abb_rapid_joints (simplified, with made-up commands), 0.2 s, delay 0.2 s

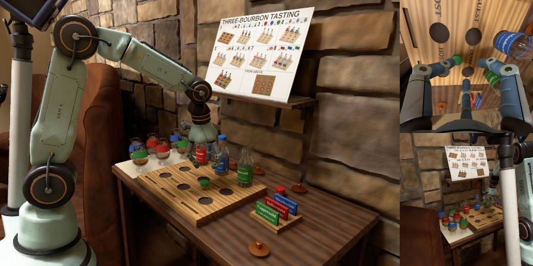R joints 19 0 110 10 51 0, 408 -111 121, 16 3 -99, 91 -40 13, 49, tips 0 -33 147, 28 16 146, -29 16 146. Torso joints 157. Base. Camera -148 -773 486, 60 75 -29, 78 -63 -1
MoveAbsJ [18.5,0.0,110.2,10.3,51.4,-0.3], v10, fine, tool0;
g_MoveTo 49.4;
Set_thumb [0.0,-32.6,146.8];
Set_index [28.1,16.5,146.1];
Set_middle [-28.6,16.4,146.3];
Set_torso [156.9];
Set_base [0.0,0.0,0.0];

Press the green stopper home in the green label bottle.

MoveAbsJ [19.4,1.5,114.6,9.5,47.2,-5.4], v100, fine, tool0;
g_MoveTo 49.3;
Set_thumb [0.0,-32.4,146.8];
Set_index [28.7,16.8,146.0];
Set_middle [-28.4,16.3,146.3];
